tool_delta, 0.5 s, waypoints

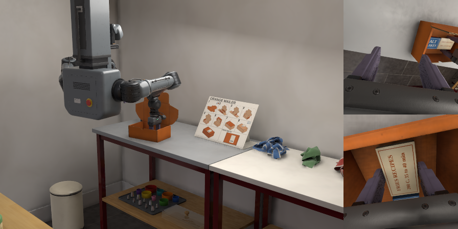R -117 758 2762, 0 100 0, -56 0 -83, 62. L -366 581 2969, 29 94 -19, 79 -34 -52, 72. Base. Camera 790, 0 22 98, 100 0 0

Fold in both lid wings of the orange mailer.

R500500472500500500509 L500500500 B500500500
